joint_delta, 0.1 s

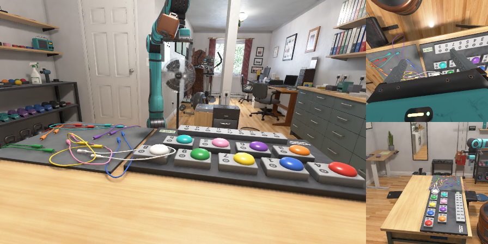R joints -25 -7 90 0 96 25, 529 223 326, 0 0 -100, 0 100 0, 110. Base. Camera 1347 356 289, -95 -11 -29, -12 99 3

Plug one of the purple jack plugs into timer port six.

B535548457
